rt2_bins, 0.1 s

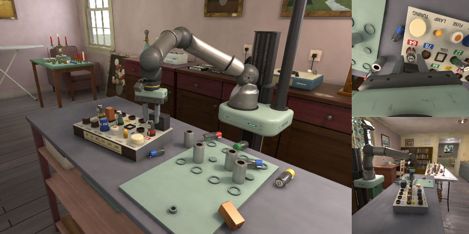R 603 -76 122, 1 0 -100, 46 -89 1, 34. Base. Camera 1118 555 460, -67 -65 -37, -70 71 2

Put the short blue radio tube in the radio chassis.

0 129 135 133 126 110 110 175 128 128 128
